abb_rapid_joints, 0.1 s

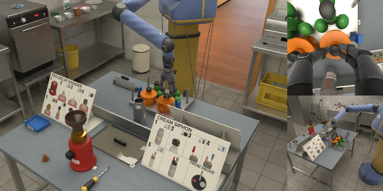R joints 75 50 -95 90 -74 -10 98, 770 -397 149, 0 -1 -100, 86 51 -1, 26, tips 0 -27 176, 15 20 177, -15 23 177. Torso joints 929. Base. Camera 2363 -852 1192, -83 15 -54, 19 98 -1
MoveAbsJ [75.4,50.1,-94.8,89.6,-74.3,-9.7,98.1], vmax, fine, tool0;
g_MoveTo 26.3;
Set_thumb [0.0,-27.0,176.3];
Set_index [15.2,20.3,177.1];
Set_middle [-15.2,23.4,177.3];
Set_torso [929.2];
Set_base [0.0,0.0,0.0];

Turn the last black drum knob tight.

MoveAbsJ [75.5,50.1,-94.7,89.5,-74.4,-9.7,98.3], vmax, fine, tool0;
g_MoveTo 31.2;
Set_thumb [0.0,-30.0,176.3];
Set_index [15.2,24.3,177.1];
Set_middle [-15.2,26.4,177.2];
Set_base [-0.1,0.0,0.0];
